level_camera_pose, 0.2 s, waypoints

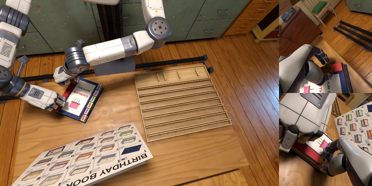R -333 587 197, -1 100 0, 97 1 -23, 17, tips 15 30 124, 24 63 125, 6 61 125, -10 41 62, -21 39 56. L -294 587 310, 1 100 0, 100 -1 -3, 29, tips 15 -24 124, 24 -69 125, 6 -69 125, -10 -40 61, -22 -40 55. Base. Camera 656, 7 92 40, 100 -8 0
R417647299499600500597501477017t500500500i500500500m500500500r500500500l500500500 L427647328501600500600499497029t500500500i500500500m500500500r500500500l500500500 B500500500

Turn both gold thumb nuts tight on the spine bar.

R417647299500600501547501412002t502519494i498491497m500490496r500501496l500500497 L427647327500600500577500563029i500501500r500500503l500500503
